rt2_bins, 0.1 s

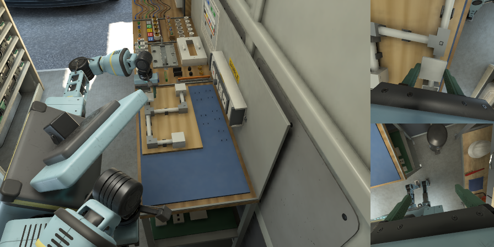R 330 -278 339, 0 0 -100, 0 -100 0, 110. L 379 532 97, 0 0 -100, -100 2 0, 57. Base. Camera 417 -559 1009, 10 69 -72, 99 -13 1

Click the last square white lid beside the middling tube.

0 128 128 128 128 128 128 0 126 147 128 129 128 130 147 128 128 128
